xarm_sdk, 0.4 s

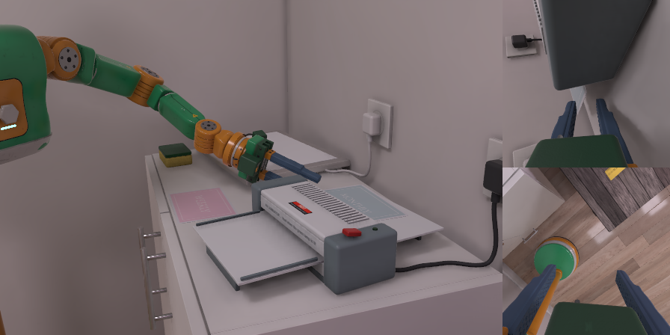R 346 -252 263, 0 0 -100, 0 -100 0, 80. L 483 369 38, 94 5 -34, -34 1 -94, 26. Camera 807 -410 354, -47 82 -31, 87 49 -4
right.set_servo_cartesian([346.4, -251.7, 262.7, 179.9, 0.1, 0.0])
right.set_gripper_position(850)
left.set_servo_cartesian([483.0, 369.2, 38.3, -109.7, 1.5, -87.2])
left.set_gripper_position(276)

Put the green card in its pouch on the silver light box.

right.set_servo_cartesian([346.6, -251.7, 262.6, 179.9, 0.1, 0.0])
left.set_servo_cartesian([518.0, 371.7, 41.6, -109.7, 1.0, -85.9])
left.set_gripper_position(149)
